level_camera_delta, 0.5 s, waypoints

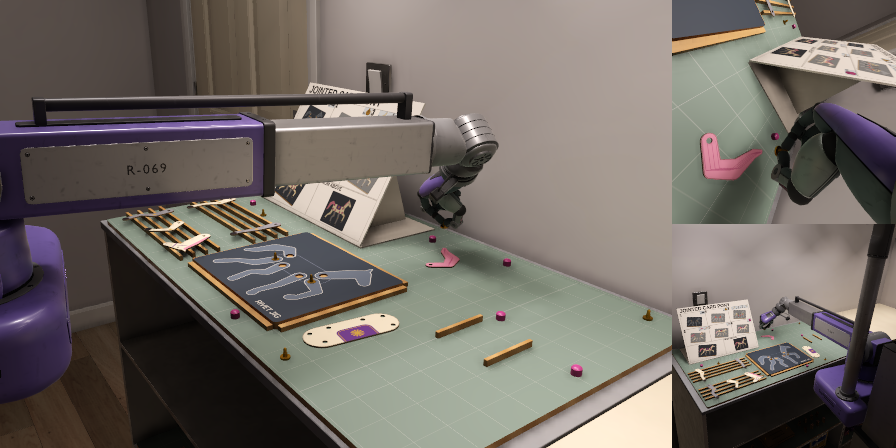R 206 388 1108, 35 90 25, -58 0 81, 0, tips 18 39 104, 20 54 103, 7 33 73, -8 29 67, -17 31 59. Base. Camera 452, 0 33 94, 100 0 0

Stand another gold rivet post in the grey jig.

R375501430499474501500t500503499i501497498m500500500r500501498l501500501 B500500500
